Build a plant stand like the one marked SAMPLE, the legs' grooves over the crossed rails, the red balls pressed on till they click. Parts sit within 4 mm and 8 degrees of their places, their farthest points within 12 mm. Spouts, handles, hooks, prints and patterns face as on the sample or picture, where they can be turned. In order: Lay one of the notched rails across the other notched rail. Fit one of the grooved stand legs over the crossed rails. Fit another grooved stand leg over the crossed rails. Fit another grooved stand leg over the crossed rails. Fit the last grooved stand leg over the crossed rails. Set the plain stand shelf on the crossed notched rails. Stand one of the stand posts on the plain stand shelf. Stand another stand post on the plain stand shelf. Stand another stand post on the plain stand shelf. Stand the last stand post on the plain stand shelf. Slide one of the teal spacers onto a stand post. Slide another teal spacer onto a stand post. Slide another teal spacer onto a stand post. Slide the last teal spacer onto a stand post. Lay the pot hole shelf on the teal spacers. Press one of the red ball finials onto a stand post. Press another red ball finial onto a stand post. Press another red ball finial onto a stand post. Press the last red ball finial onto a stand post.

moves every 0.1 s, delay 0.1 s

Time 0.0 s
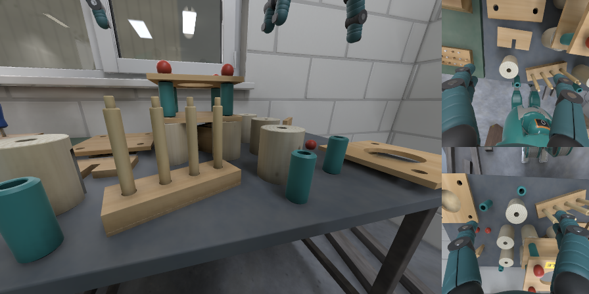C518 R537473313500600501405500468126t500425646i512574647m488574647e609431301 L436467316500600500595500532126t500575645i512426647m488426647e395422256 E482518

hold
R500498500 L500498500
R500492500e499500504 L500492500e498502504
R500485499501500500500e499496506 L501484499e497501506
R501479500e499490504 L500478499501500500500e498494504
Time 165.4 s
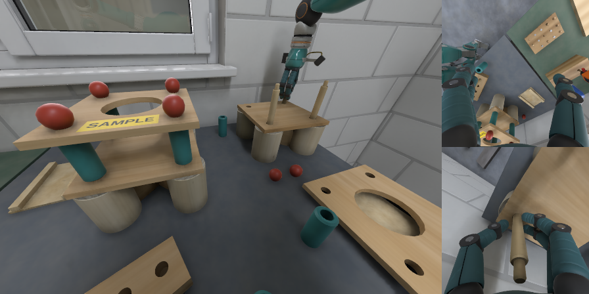C535 R565537395499600501439500421025t500478645i512521646m488521646e596459328 L388501229500600500410500545126t500575646i512426647m488426647e399436155 E457534

R500464500t500498500
R500456500
R500454500
R500459500
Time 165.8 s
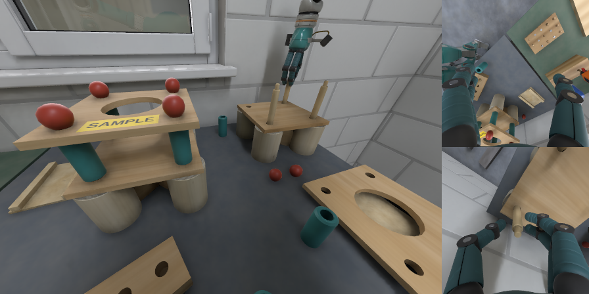C535 R564522395499600502439501421032t500475645i512524646m488524646e597454327 L388501229500600500410500545126t500575646i512426647m488426647e399436155 E457534

R498470498500499500500
R493483491500496500500
R486493482500493500500
R478498471500489500500
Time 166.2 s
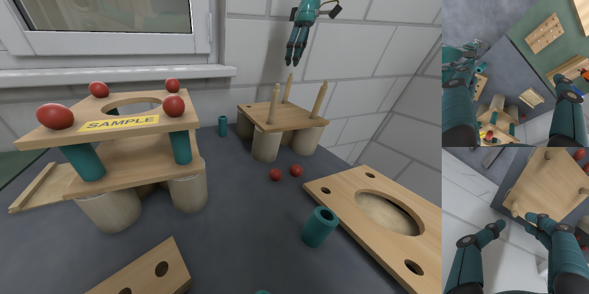C535 R563509394499600502441501419032t500475645i512524646m488524646e598450326 L388501229500600500410500545126t500575646i512426647m488426647e399436155 E457534

R471499463500485499500
R467499457500482499500
R464499454499481500500
R463499452499480500500
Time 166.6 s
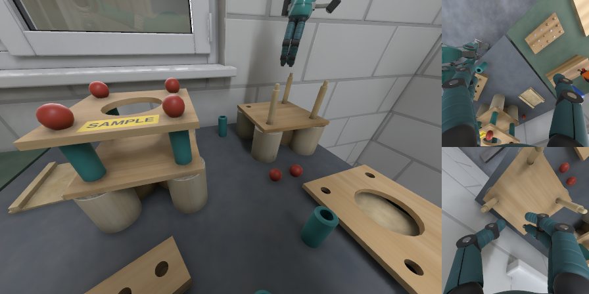C535 R551508379499600502460502409032t500475645i512524646m488524646e603446322 L388501229500600500410500545126t500575646i512426647m488426647e399436156 E457534

R462499451499480500500
R462499452500480500500e494497503
R463499453500480500500
R462498452499480500500
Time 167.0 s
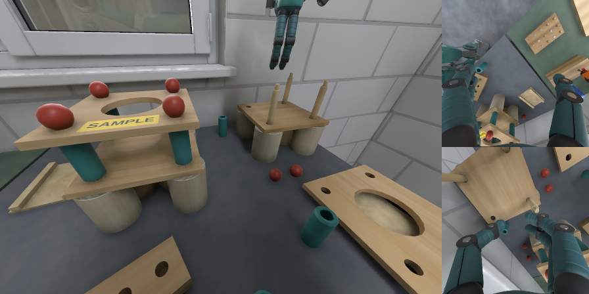C535 R536508358499600502488502401032t500475645i512524646m488524646e603445322 L388502229500600500410500545126t500575646i512426647m488426647e399436156 E457534

R463501451499481499500
R463499452499481500500
R462498453499480500500
R463499453499480500500e463509518
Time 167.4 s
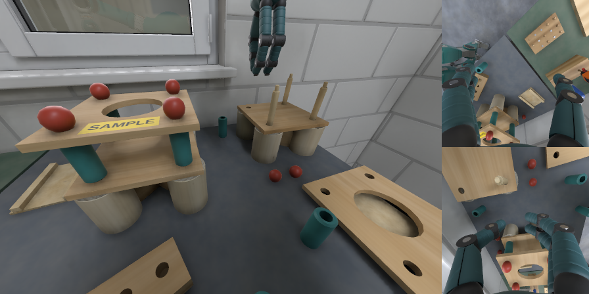C535 R519507336499600502518502402032t500475645i512524646m488524646e595448327 L388502229500600500410500545126t500575646i512426647m488426647e399436156 E457534

R462499452500480500500
R462499452500480500500
R462498452499481500500
R463499452499481500500
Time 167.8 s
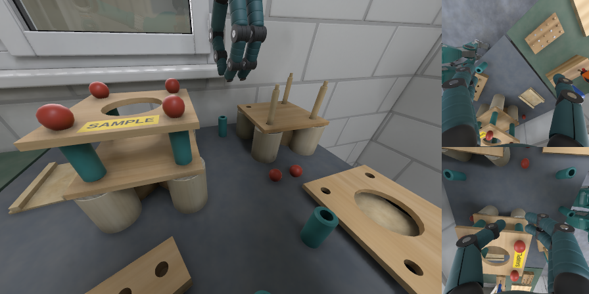C535 R503506315499600502546502411032t500475645i512524646m488524646e576452334 L388502229500600500410500545126t500575646i512426647m488426647e399436155 E457534

R463499452499480500500e437505504
R463498453500480500500e436502498
R462498452500480500500e434502492
R462498452499481500500e436502486
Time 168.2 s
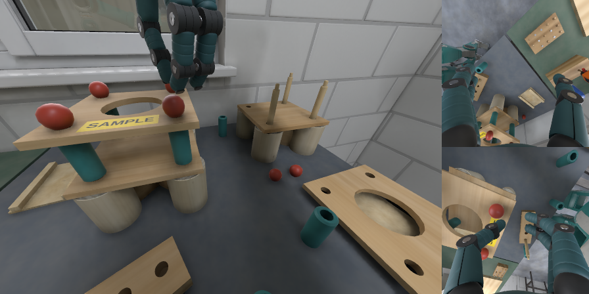C535 R487505294500600501570501429032t500475645i512524646m488524646e549455336 L388502229500600500410500545126t500575646i512426647m488426647e399436156 E457534

R462499451499481500500e437502481
R462499452500480500500e440500476
R463499453500480500500
R463502452499481500500
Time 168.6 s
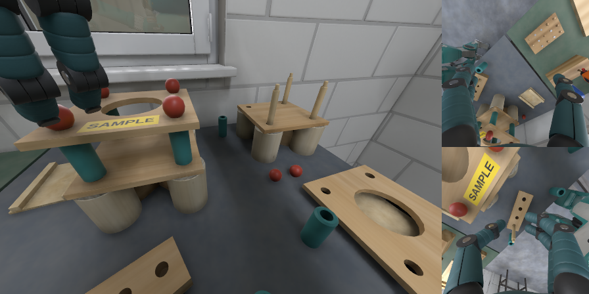C535 R471505273500600501588501452032t500475645i512524646m488524646e521455328 L388502229500600500410500545126t500575646i512426647m488426647e399436156 E457534

R464506453499481500500
R468518459499483501500
R474529466499486501500
R483536478500491501500
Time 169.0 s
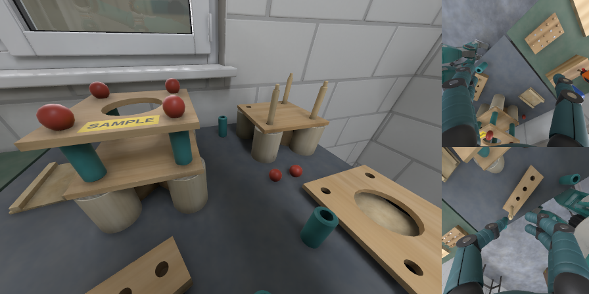C535 R456508253501600501598500479032t500475645i512524646m488524646e501457313 L388502229500600500410500545126t500575646i512426647m488426647e399436156 E457534

R491537488500495501500
R496530495
R499519499
R500509500
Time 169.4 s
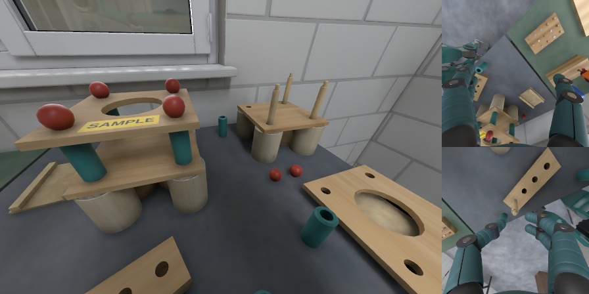C535 R451523246500600501599500488032t500475645i512524646m488524646e495466307 L388502229500600500410500545126t500575646i512426647m488426647e399436156 E457534

R500503500500500500500
hold
hold
hold
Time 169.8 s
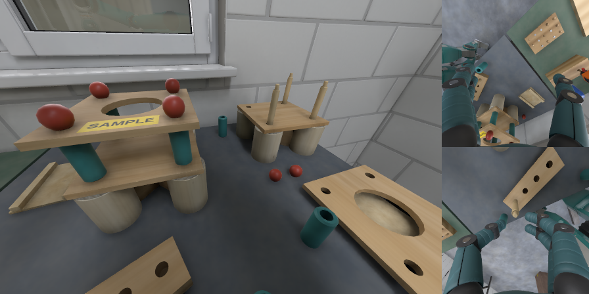C535 R451525246500600501599500488032t500475645i512524646m488524646e495467307 L388502229500600500410500545126t500575646i512426647m488426647e399436156 E457534

R499505501
R498511500
R498521499
R499529499e500513498
R500537500
